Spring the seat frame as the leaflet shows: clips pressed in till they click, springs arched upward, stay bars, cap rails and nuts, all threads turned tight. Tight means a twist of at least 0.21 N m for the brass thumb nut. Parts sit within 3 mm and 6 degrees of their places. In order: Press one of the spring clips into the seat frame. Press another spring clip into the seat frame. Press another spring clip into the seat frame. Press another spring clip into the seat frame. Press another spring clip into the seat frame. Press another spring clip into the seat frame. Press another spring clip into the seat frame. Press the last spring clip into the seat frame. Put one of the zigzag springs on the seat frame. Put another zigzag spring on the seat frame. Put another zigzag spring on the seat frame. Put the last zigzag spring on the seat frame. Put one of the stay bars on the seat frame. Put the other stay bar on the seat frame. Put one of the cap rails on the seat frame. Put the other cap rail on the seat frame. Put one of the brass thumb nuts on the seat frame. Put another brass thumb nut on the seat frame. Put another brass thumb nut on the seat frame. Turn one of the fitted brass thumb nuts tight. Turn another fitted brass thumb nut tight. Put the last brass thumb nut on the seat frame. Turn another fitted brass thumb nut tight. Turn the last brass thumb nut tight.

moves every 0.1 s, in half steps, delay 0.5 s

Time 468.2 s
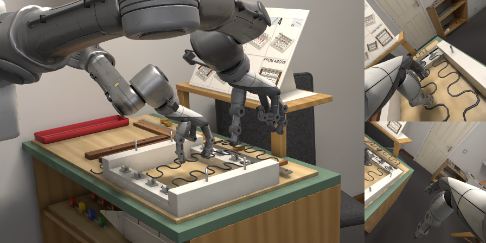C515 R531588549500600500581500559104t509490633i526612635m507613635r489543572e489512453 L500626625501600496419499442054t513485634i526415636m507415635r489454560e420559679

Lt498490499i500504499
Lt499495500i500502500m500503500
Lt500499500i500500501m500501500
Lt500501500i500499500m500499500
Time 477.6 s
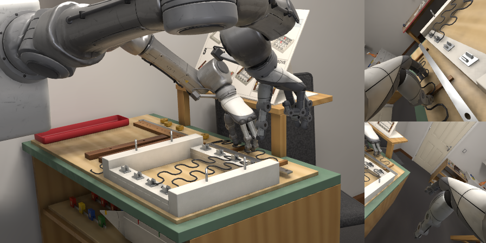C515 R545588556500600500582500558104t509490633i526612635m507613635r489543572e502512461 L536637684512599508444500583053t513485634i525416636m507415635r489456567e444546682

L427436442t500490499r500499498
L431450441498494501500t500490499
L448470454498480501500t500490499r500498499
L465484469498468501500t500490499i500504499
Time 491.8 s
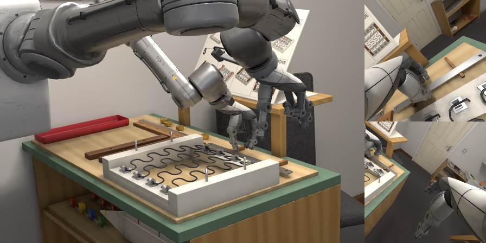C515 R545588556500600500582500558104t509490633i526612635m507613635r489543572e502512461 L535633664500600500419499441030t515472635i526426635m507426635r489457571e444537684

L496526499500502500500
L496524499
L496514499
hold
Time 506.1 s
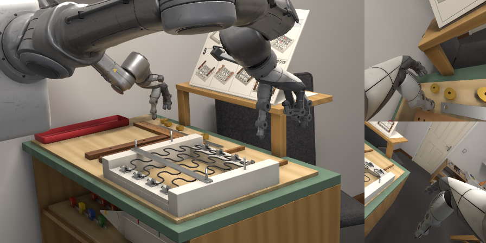C515 R545588556500600500582500558104t509490633i526612635m507613635r489543572e502512461 L472632778506599513460514409075t511495634i526404636m507403635r489457571e390538717

Lt498513500i493487499m499544460
Lt498512499i493490498m501535455
Lm501514469
Lm501504486
Li500499500m500501493
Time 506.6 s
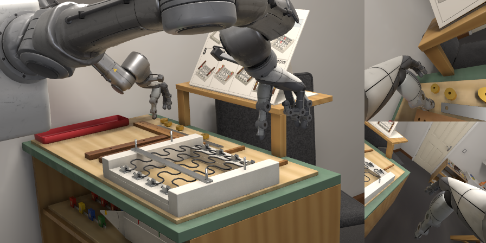C515 R545588556500600500582500558104t509490633i526612635m507613635r489543572e502512461 L472632779506599513460514409075t511496634i524400636m507411634r489457571e390538717

Lm500500495
hold
hold
hold
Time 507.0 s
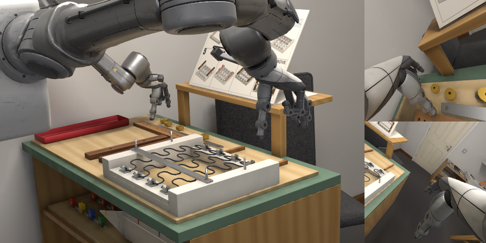C515 R545588556500600500582500558104t509490633i526612635m507613635r489543572e502512461 L472632779506599513460514409073t509510633i516388634m506453586r489457571e390538717

L494494492498508501500t501495501i500503501
L489492487495516503500t502491501i500507501
L485488481492524506500t502489501i500510501
L485488473488530507500t502489500i500510500
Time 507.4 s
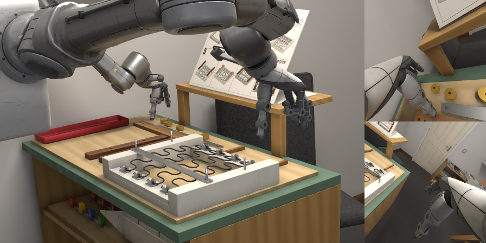C515 R545588556500600500582500558104t509490633i526612635m507613635r489543572e502512461 L472632779506599513460514409074t509510633i517388634m506453581r489457571e390538717

L490488468488530507500t502490499i500510500
L496488463490526506500t502490496i500510497e509466498
L505490452493518504500t502491493i499511494
L514490442498510501500t503490490i500510490
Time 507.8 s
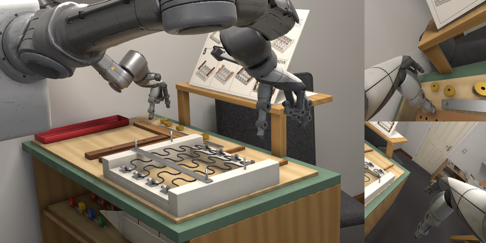C515 R545588556500600500582500558104t509490633i526612635m507613635r489543572e502512461 L470631776504599509451510414062t510502634i517395636m506453580r489457571e387535718

L524496438500506500500t502490492i500510491
L531498442500506500500t502490495i501509494
L538500444498506499500t502492498i501510498
L540500445498504499500i500503499e533500493
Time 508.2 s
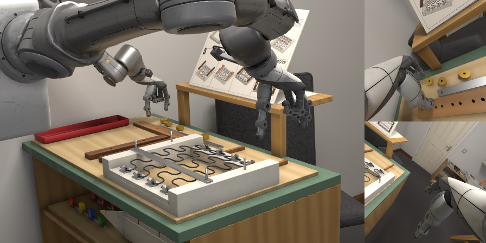C515 R545588556500600500582500558104t509490633i526612635m507613635r489543572e502512461 L470629768501600502435502424041t513488631i516409633m506453580r489457571e386528718

L538502444500504500500i500504500
L538500444500506500500t500498500
L540498445500506500500t498507503i500502500
L538500444500506500500t499499499i501508498m500500498r500500498
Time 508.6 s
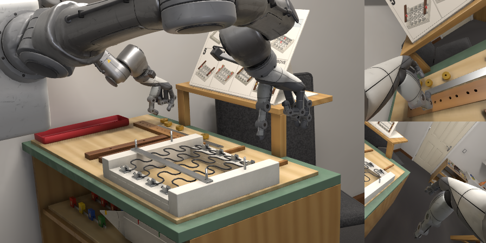C515 R545588556500600500582500558104t509490633i526612635m507613635r489543572e502512461 L477629756501600502432502427023t515476623i517422624m506453580r489457571e387528718

L538500446500504500500t500499499i500501500m501500500r500499500e541502489
L538500444500504500500t501491497i501504499m500500499r500500499
L538500446500506500500t501497500i500497501m500500501r500500501
L538502446498506499500
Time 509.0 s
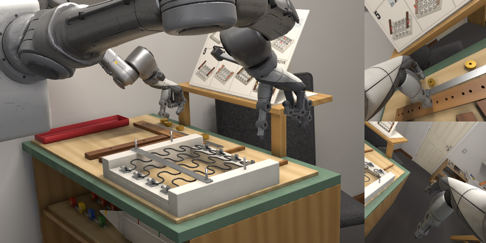C515 R545588556500600500582500558104t509490633i526612635m507613635r489543572e502512461 L485629744501600501429502429020t515475623i517425624m506453580r489457571e393528716

L538500446500506500500
L538500446500506500500t500501500e542502483
L540500445e547504480
L540500445500504500500e543504481
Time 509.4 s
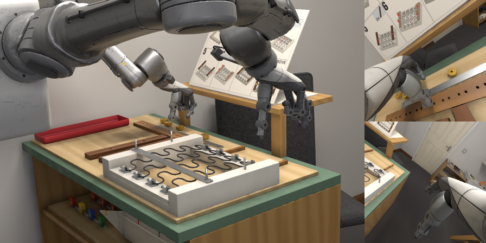C515 R545588556500600500582500558104t509490633i526612635m507613635r489543572e502512461 L494629733501600502427502432014t516471622i518428623m507453579r489457571e400529714

L538500446500506500500e540506482
L535502448501506498500e541510478
L537504448501504498500
L536512446500504500500
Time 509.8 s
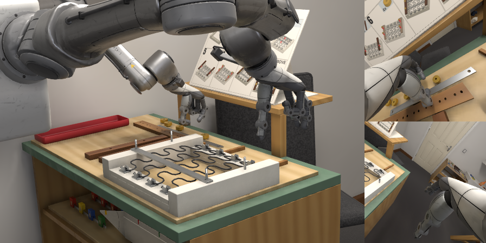C515 R545588556500600500582500558104t509490633i526612635m507613635r489543572e502512461 L503630721501600501424502435017t516472622i518426624m507453580r489457571e408530711

L532518451500504500500
L526524458500504500500
L517528469
L508530479
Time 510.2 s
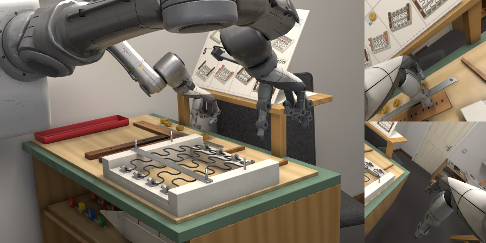C515 R545588556500600500582500558104t509490633i526612635m507613635r489543572e502511461 L511631710501600501422502438017t516472622i518426624m507453580r489457571e417531707

L503520490
hold
hold
hold
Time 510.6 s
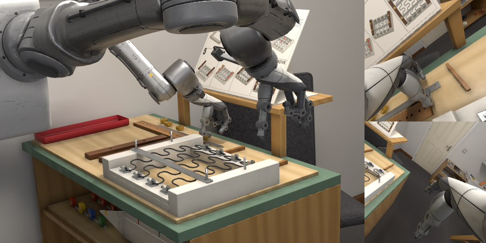C515 R545588556500600500582500558104t509490633i526612635m507613635r489543572e502511461 L518636701501600501420501440017t516472622i518426624m507453580r489457571e423536703

L496506501
L496516501499502498500e507514496
L498522501e504514495
L498518501e508518494
L496510501e503516497
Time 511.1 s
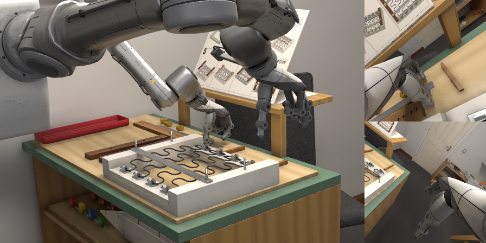C515 R545588556500600500582500558104t509490633i526612635m507613635r489543572e502511461 L518638700501600501420502440017t516472622i518426624m507453580r489457571e424539702

hold
hold
Lt500499500i499502500
Lt501495500i500505500
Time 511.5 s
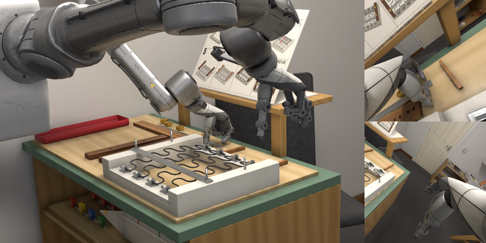C515 R545588556500600500582500558104t509490633i526612635m507613635r489543572e502512461 L518642700502600501420502440017t516472622i518426624m507453580r489457571e424541702

hold
Lt501495500i501505500
Lt501495500i501505500
Li501505500
Lt501495500i501505500
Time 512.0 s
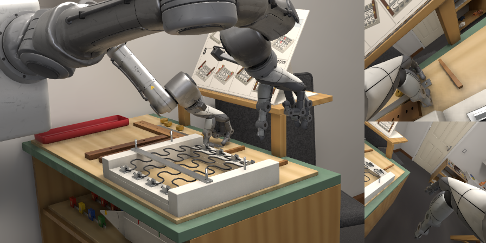C515 R545588556500600500582500558104t509490633i526612635m507613635r489543572e502512461 L518643700502600501420502440015t516471622i517427624m507453580r489457571e424542702

Lt501496500i500505500
Lt500501500i500503500
Lt500497499i500504498
Lt501495498i501505497m500500497r500500497
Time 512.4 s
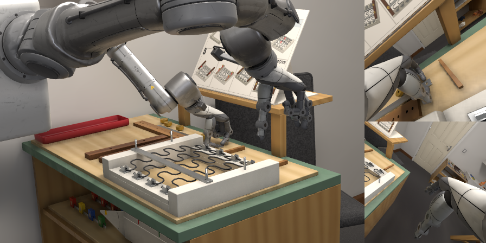C515 R545588556500600500582500558104t509490633i526612635m507613635r489543572e502512461 L518643700502600501420502440007t517465622i518431624m507453580r489457571e424542702

L496494501498500499500
L496484501497500497500m500500496r500500497
L498474501495500495500t500494499i500505499m500500497r500499497
L498468501493500494500t501494498i501506498m500500497
L502470494491500493500t501493498m500500497r500499497
L507476481493500496500t501491497i502508497m500500497r500499497
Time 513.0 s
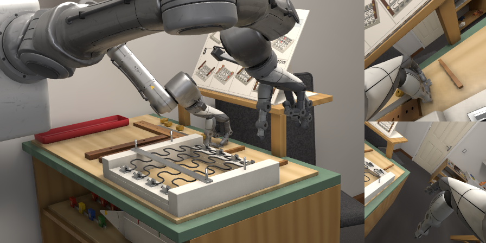C515 R545588556500600500582500558104t509490633i526612635m507613635r489543572e502512461 L518643700502600500420502440004t517464622i519434623m507453578r489457569e424542702

L516484471t501491497i502509496m500500497
L523492463500502500500t501490497i501510496m500499497r500499497e531500480
L524498459500502500500t501490496i501511495e534502476
L522496458t501489496m500499498r500499498e534504476
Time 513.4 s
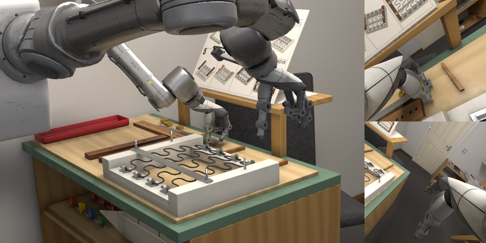C515 R545588556500600500582500558104t509490633i526612635m507613635r489543572e502512461 L518637700506600496420502440004t517463622i519434624m507453574r489456566e421540704

L522496458e532506476
L522496458e530506475
L522498458500502500500t501489496m500499498r500500499e532510474
L524496459t501489496e530508473
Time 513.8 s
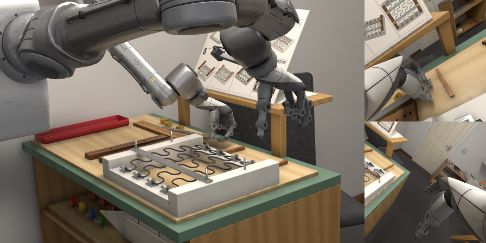C515 R545588556500600500582500558104t509490633i526612635m507613635r489543572e502512461 L523636692506600494419502441004t517463623i518434624m507452570r489454562e425539701

L524498459t501489496e531508471
L522498458t501489496e529504471
L522496460501502498500t501489496
L524496459t501489496
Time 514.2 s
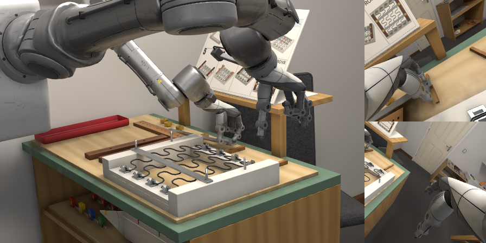C515 R545588556500600500582500558104t509490633i526612635m507613635r489543572e502512461 L528636684506600494419502441004t517463623i518434624m507452569r489454561e431540697

L524496459t501489496
L522496458t501489496
L521498462500502500500t501489496e530506467
L517502469t501489496e528504468
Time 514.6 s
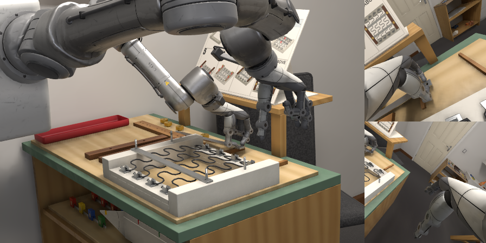C515 R545588556500600500582500558104t509490633i526612635m507613635r489543572e502512461 L534636675507600494419502442005t517463623i518434624m507451567r489454561e436541691

L510506480504500501500t500489496e520506472
L502510492505500504500t500489496e514512479
L496508499t500489496e508508488
Lt500489496
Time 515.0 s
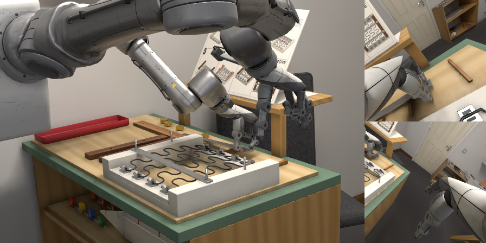C515 R545588556500600500582500558104t509490633i526612635m507613635r489543572e502512461 L539636667507600494418502442005t517463623i518434624m507451567r489454561e442543686

Lt500489496
Lt500489496
Lt500492497i501508497
Lt500497499i500503499
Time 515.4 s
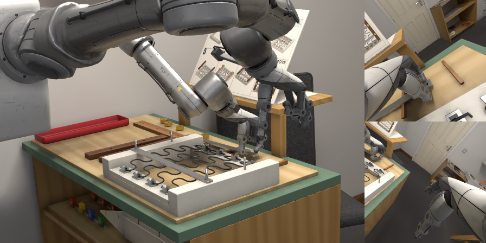C515 R545588556500600500582500558104t509490633i526612635m507613635r489543572e502512461 L541638664505600496418502443005t517463623i518434624m507451567r489454561e445543682

Lt500501500i500499500
hold
Lt500502500i500498500
hold
L498498499t499504500i499497500m500500501r500500501
Lt499507500i499494500m500501505r500502505
Lt499508499i499493499m500501506r500503507
Lm500500506r500502507
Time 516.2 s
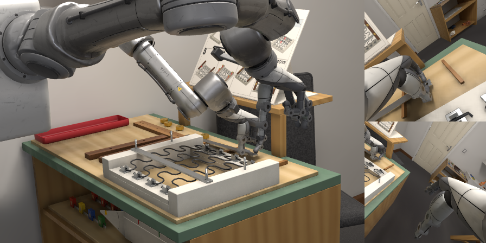C515 R545588556500600500582500558104t509490633i526612635m507613635r489543572e502512461 L541638664505600497418502443007t517464623i518432624m507451567r489454561e445543682

Lm500500506r500501506
Lt500501500m500501506
L496494501m500501505
L496480501
L495464505
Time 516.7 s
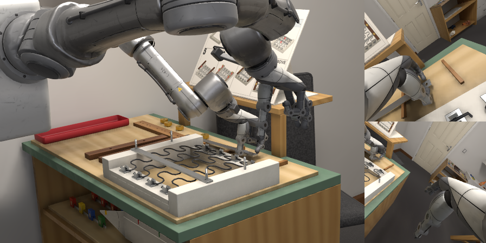C515 R545588556500600500582500558104t509490633i526612635m507613635r489543572e502512461 L541638664505600497418502443017t516472622i517426624m507452572r489456566e445543682

L478456519502500501500
L460456539501500502500i500501500
L444460553501500504500e462456545
L437464561e454454547
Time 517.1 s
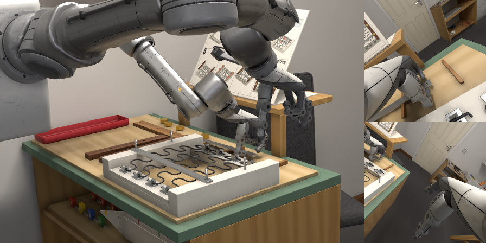C515 R545588556500600500582500558104t509490633i526612635m507613635r489543572e502512461 L540637664505600497418502443019t516473622i517425623m507453579r489457571e444542682

L434466565501500502500e449458548
L434468565
L436468565501500502500
L437474561501500504500
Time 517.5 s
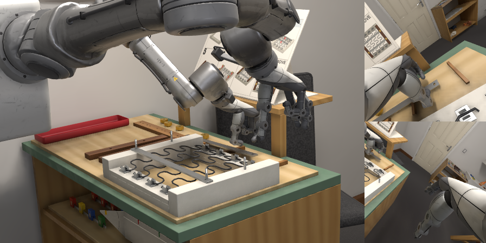C515 R545588556500600500582500558104t509490633i526612635m507613635r489543572e502512461 L535629670504600498418502443018t516473622i517425623m507453580r489457571e438534690

L449486550501500504500e462474523
L464498533501500502500e478484512
L481502517501500502500e493496504
Le500500500
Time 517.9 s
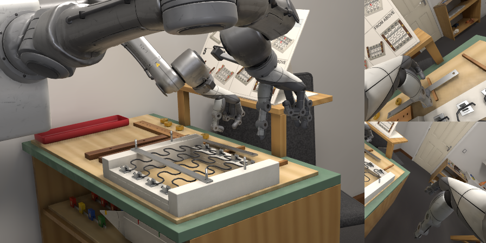C515 R545588556500600500582500558104t509490633i526612635m507613635r489543572e502512461 L522622683503600499418502443018t516473622i517425623m507453580r489457571e426526701

hold
hold
hold
Lt499503503i500495505m500500505
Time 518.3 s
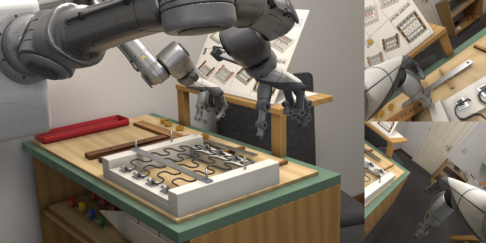C515 R545588556500600500582500558104t509490633i526612635m507613635r489543572e502512461 L513620692501600500418501443018t516473622i517425623m507453580r489457571e419523705

Lt497512510i501483511m499496524
Lt495526512i504471512m498472546
Lt494530508i507473507m499446548
Lt496525501i506481500m500441530
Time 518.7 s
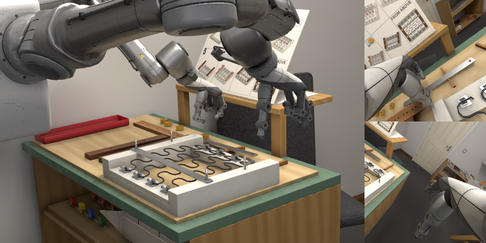C515 R545588556500600500582500558104t509490633i526612635m507613635r489543572e502512461 L513620693500600500418500443018t516473622i517425623m507453580r489457571e419523705

Li505491498m502462508
Lm502482500
hold
hold
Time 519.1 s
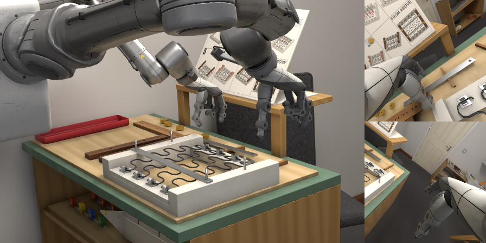C515 R545588556500600500582500558104t509490633i526612635m507613635r489543572e502512461 L513620693500600500418500443068t511497635i521396637m504429626r489457571e419523705

L499498502t501494501i500499500m500506501
L503500505t501491501i500502499m500510500
L505500505499500498500t502489500i500506499m500512500
L504500507t502489500i500509499m500511500
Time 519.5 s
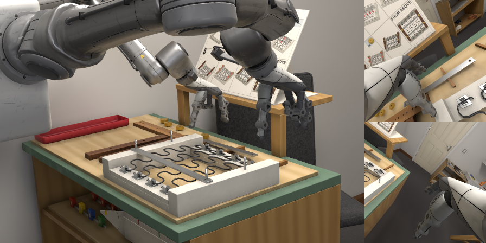C515 R545588556500600500582500558104t509490633i526612635m507613635r489543572e502512461 L513620693500600500418500443104t509510633i525391636m507388635r489457571e419523705

L504498507t502489500i500510500m500511500
L505500505498502499500t502489500i500510500m500511500
L505500505t502489500i500511500m500511500
L505500505499500498500t502489500i500511500m500511500
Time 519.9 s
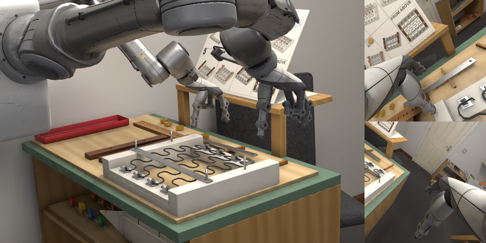C515 R545588556500600500582500558104t509490633i526612635m507613635r489543572e502512461 L514620693501600500418500443089t510501634i525395636m507397635r489457571e419523705

L505500505497500497500t502489500i500511500m500511500
L505502505t501491500i500511500m500511500
L502502507t501491500i500511500m500505500
L503504505499500498500t500499500i500505500m500505500
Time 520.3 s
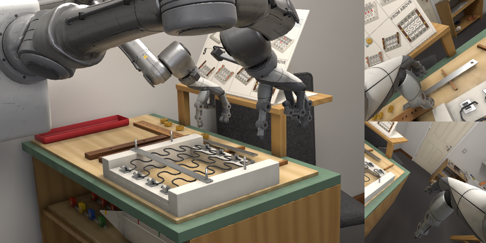C515 R545588556500600500582500558104t509490633i526612635m507613635r489543572e502512461 L515621695501600499418500443063t512488634i525407635m507411635r489457571e420524705

L505506505t500498500i500505500
L505510505498500499500t500498500
L503516505498500499500t500497500
L501522504t500501500
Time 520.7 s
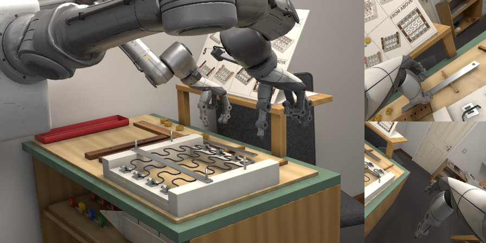C515 R545588556500600500582500558104t509490633i526612635m507613635r489543572e502512461 L517621696502600497418500443038t514476634i525421635m507424635r489457571e420525705

L498524501t500501500
L498522499t500495499i500503499m500503499
L496524499t500499500i501500500m499500500
L496524499t500499500i500501500m500501500
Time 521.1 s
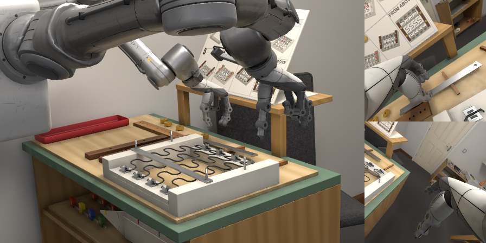C515 R545588556500600500582500558104t509490633i526612635m507613635r489543572e502512461 L518624697503600496418500443031t515474634i525426635m507426635r489457571e421527705

L496524501t500501501i500498501m500499501e510520494
L496522501i500499500
L496514499m500499500
hold
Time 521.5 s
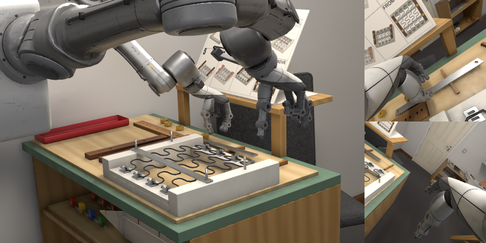C515 R545588556500600500582500558104t509490633i526612635m507613635r489543572e502512461 L518629697503600496417500444028t515471633i525428635m507428635r489457571e421532704

hold
hold
L498508501
L498520501
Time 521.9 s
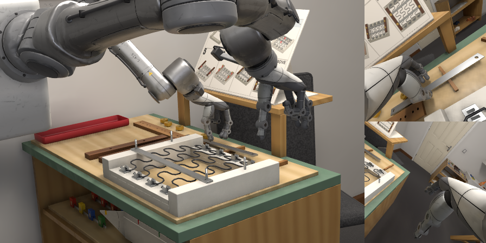C515 R545588556500600500582500558104t509490633i526612635m507613635r489543572e502511461 L518634697503600495417500444030t515473634i526426635m507427636r489457571e422536704

L498526501
L498524501
hold
L498504499
hold
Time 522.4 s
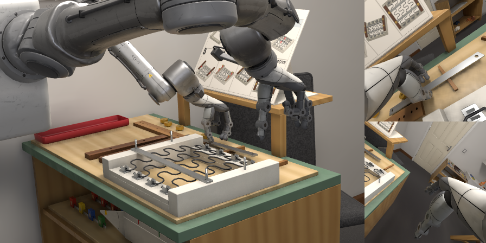C515 R545588556500600500582500558104t509490633i526612635m507613635r489543572e502512461 L518636697503600496417500444030t515472634i526426635m507426635r489457571e422537704

Lt500498500i500501500m500502500
Lt501494500i500504500m500505500
hold
Lt501495500i500504500m500505500
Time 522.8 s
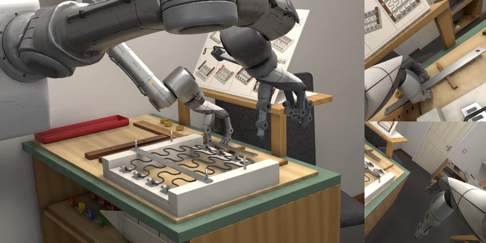C515 R545588556500600500582500558104t509490633i526612635m507613635r489543572e502511461 L518639697503600496417500443030t515472634i526426635m507426635r489457571e422540703

Lt501496500i500504500m500505500
Lt501496500i500504500m500505500
Lt500501500i500505500m500500499
Lt500496499i500501500m500503499
Lt501489497i499503499m500505498r500499498
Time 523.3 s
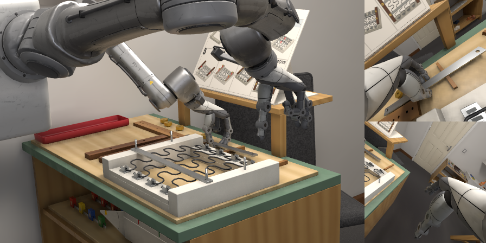C515 R545588556500600500582500558104t509490633i526612635m507613635r489543572e502512461 L518639697503600496417500444021t516467634i526430635m507431635r489457571e422541703

Lt502482494i499506497m500508497r500500497
L498494499t502481494i499507497m499508496r500500497
L498478499t502482494i499508497m499509496r500500497
L496458493t501483495r500500497
L489442464502498501500t501483495r500500497e509452498
